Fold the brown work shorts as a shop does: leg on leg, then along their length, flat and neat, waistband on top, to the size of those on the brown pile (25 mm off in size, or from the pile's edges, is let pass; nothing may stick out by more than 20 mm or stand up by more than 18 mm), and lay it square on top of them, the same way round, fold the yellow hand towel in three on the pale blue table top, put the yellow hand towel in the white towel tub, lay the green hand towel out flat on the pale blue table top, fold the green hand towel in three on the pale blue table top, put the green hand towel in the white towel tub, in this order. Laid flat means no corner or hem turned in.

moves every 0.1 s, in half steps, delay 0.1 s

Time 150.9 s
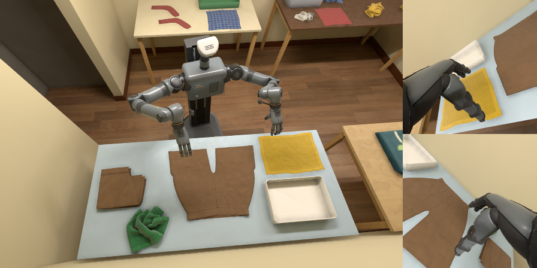C562 R479748364500600500527500404096t517487622i529606624m506607625r482607621e403736430 L610766407500600500474500597096t517513622i529394623m506393625r482393621e631770500

hold
R500494500 L500494500
R500482500e500482500 L500482500e500482500
R500466500e500464500 L500466500e500466502
R500452502e500454500 L500454502e500454500
R500446502e502454499 L500448502e501452496
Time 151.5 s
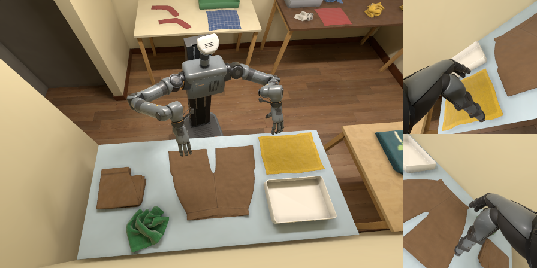C562 R479741364500600500527500404096t517487622i529606624m506607625r482607621e403729430 L610759407500600500474500597096t517513622i529394623m506393625r482393621e631764500

R500452500e502458499 L500450500e501456496
R500460500e500462500 L500458500e500460500
R500464500e500462500 L500462500e500462502
R500464500e498460501 L500464500e500462502
R500474502e497464503 L500474500e499468506
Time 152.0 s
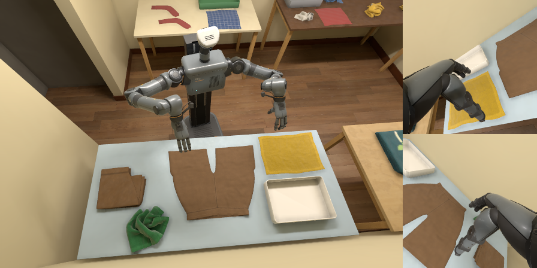C562 R479729364500600500527500404096t517487622i529606624m506607625r482607621e403718430 L610747407500600500474500597096t517513622i529394623m506393625r482393621e631752500

hold
hold
R500500498
hold
hold
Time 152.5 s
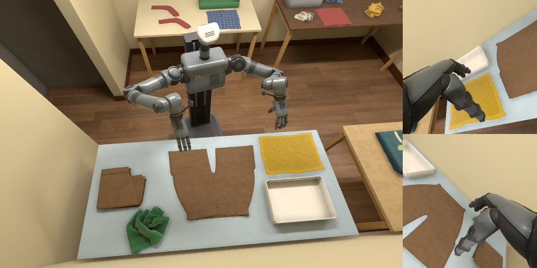C562 R479728364500600500527501404096t517487622i529606623m506607625r482607621e403716430 L610746407500600500474500597096t517513622i529394623m506393625r482393621e631750500

B500500499
B500500492
B500500480
R498500500 B500500465
R494500499 L494498499 B500500453
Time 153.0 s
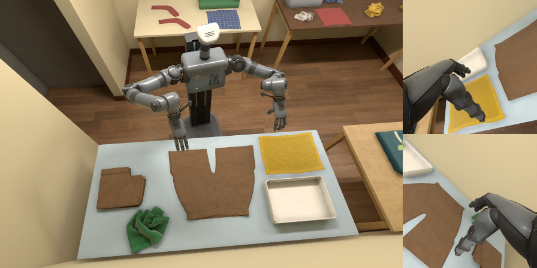C562 R471728366499600500522501402096t517487622i529606623m506607625r482607621e399716435 L605746401500600500479500598096t517513622i529394623m506393625r482393621e630750494

L494498499 B500500444
R496500501 L496498499 B500500437
L498500500 B500500430
R500500502 B500500426
B500500423
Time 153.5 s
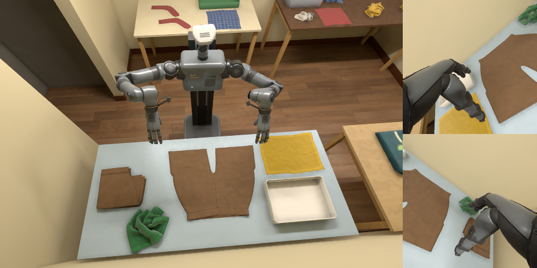C562 R436728378500600501497501400096t517487622i529606623m506607625r482607621e382716463 L574746380500600500504500600096t517513622i529394623m506393625r482393621e622750463

B500500423
B500500425
B500500429
B500500435
R502498500 B500500443
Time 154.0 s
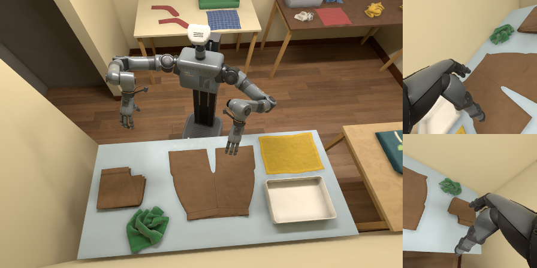C562 R401728401500600501470500405096t517487622i529606623m506607625r482607621e373716498 L535746365500600500531500595096t517513622i529394623m506393625r482393621e603750433

B500500453
B500500464
R504500499 L504500499 B500500477
B500500489
R505498497 L506500499 B504500498
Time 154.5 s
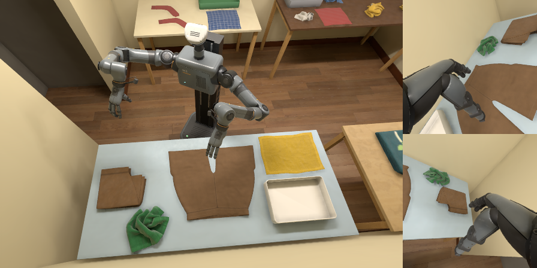C562 R388728415500600500459500409096t517487622i529606623m506607625r482607621e372716514 L516746363500600500542500591096t517513622i529394623m506393625r482393621e593750421

B514500501
B526500501
R494506490 B538500501
B548500501
B555500501
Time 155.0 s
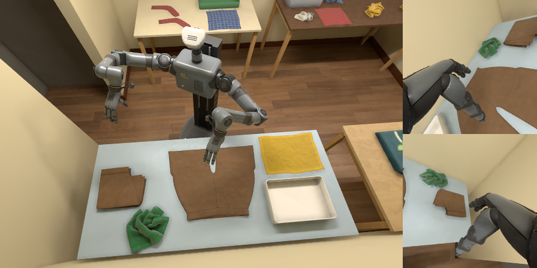C562 R382728400500600500459500409096t517487622i529606623m506607625r482607621e366716499 L511746349500600499542501591096t517513622i529394623m506393625r482393621e587750407

B560500500
B563500500
B563500500
B561500501
B555500501
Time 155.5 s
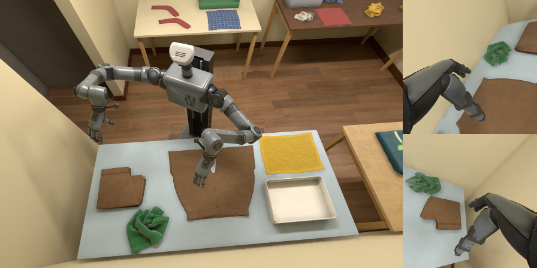C562 R368728368500600501459501409096t517487622i529606623m506607625r482607621e352716468 L497746317500600500542500591096t517513622i529394623m506393625r482393621e573750376

B548500500
B539500500
B527500500
B515500500
B505500502
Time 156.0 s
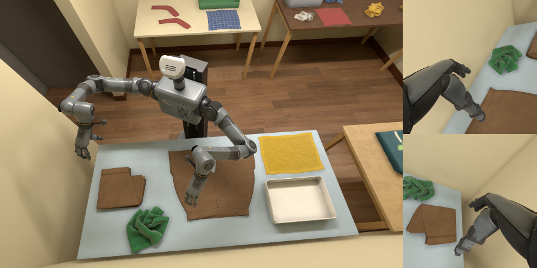C562 R361728350500600501459501409096t517487622i529606623m506607625r482607621e344716450 L490747299500600500542500591096t517513622i529394623m506393625r482393621e565750359

B500500507
B499500515
B499500524
R501502494 B500500532
L502502499 B500500539
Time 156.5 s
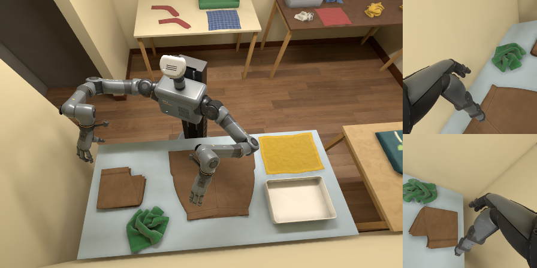C562 R368728344500600500465500406096t517487622i529606623m506607625r482607621e345716442 L500746302500600500536500593096t517513622i529394623m506393625r482393621e571750366

B500500546
B500500552
R503498503 B500500558
R502500499 L502500499 B500500564
B500500569
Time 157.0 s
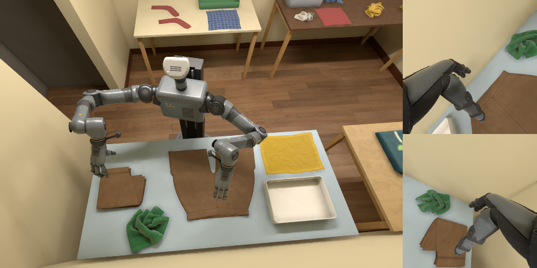C562 R392728325500600500485500401096t517487622i529606623m506607625r482607621e350716415 L530746310500600500516500599096t517513622i529394623m506393625r482393621e587750387

L502500500 B500500574
B500500577
R501498502 B500500580
B500500582
B500500583
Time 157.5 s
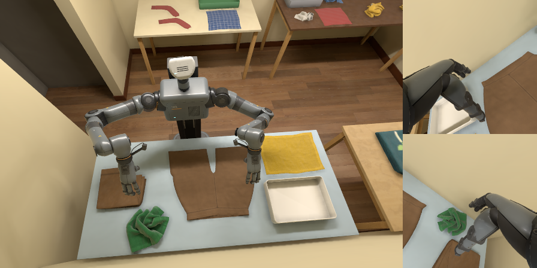C562 R433728306500600500514501401096t517487622i529606623m506607625r482607621e365716381 L569746332500600500487500599096t517513622i529394623m506393625r482393621e601750422

L502500500 B500500584
B500500583
B500500582
B500500580
B500500577
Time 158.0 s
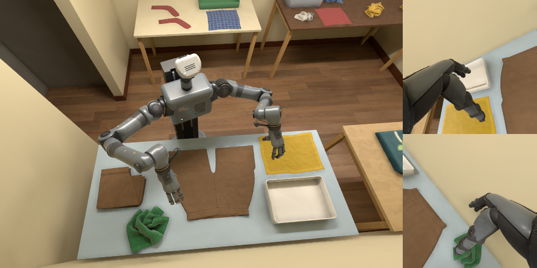C562 R480728300499600500544501410096t517487622i529606623m506607625r482607621e393716350 L601746367500600500457500590096t517513622i529394623m506393625r482393621e604750462

B500500573
B500500569
B500500564
L498500500 B500500558
B500500551
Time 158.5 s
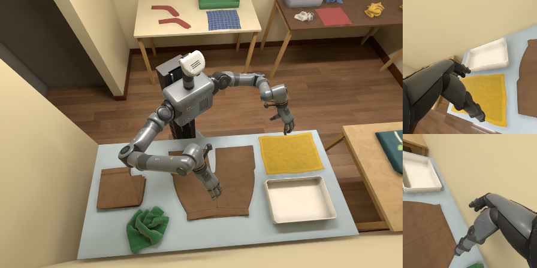C562 R518728306499600500565501424096t517487622i529606623m506607625r482607621e421716333 L618746401500600500435500576096t517513622i529394623m506393625r482393621e597750495

B500500545
R496500499 L499498498 B500500538
B500500530
B500500522
L499500498 B500500514
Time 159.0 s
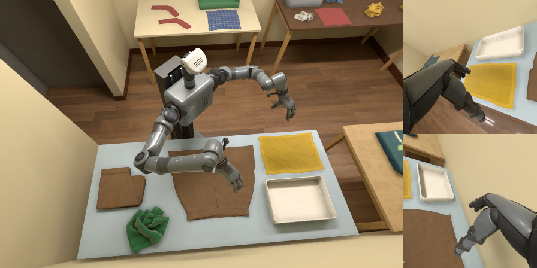C562 R537728313499600500575500434096t517487622i529606623m506607625r482607621e437716327 L624746421500600500426500567096t517513622i529394623m506393625r482393621e590750510

R497500497 L497500497 B500500507
hold
hold
hold
hold
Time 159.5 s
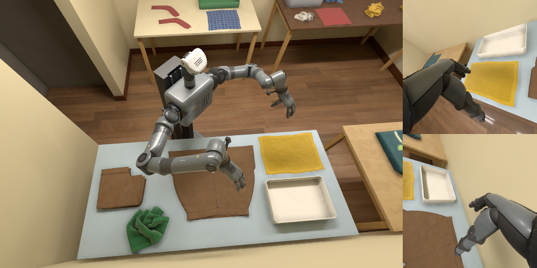C562 R538728314499600500576500435096t517487622i529606623m506607625r482607621e438716326 L624746422500600500425500566096t517513622i529394623m506393625r482393621e589750512

hold
hold
R501502504505500497500
R505504513512500494500
R508506520516502491500
R511506525523502489500
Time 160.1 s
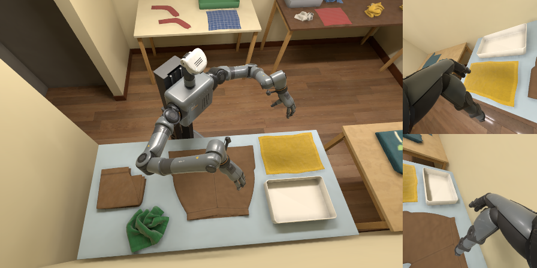C562 R539729316503600507575502434096t517487622i529606623m506607625r482607621e438717326 L624746422500600500425500566096t517513622i529394623m506393625r482393621e589750512

R511504531530504486500
R514502538537506482500
R515498542546508480500
R514492544552510479500
R512482544558512479500
